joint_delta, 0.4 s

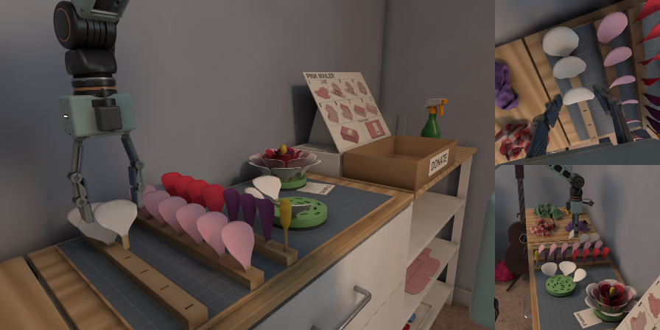R joints -25 53 -14 75 14 54 10, 609 168 918, -1 -1 -100, -5 -100 1, 73. Torso joints 416. Base. Camera 75 369 1108, 69 -68 -25, -71 -70 -3

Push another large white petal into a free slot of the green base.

R469394410597546529680499 B500500500
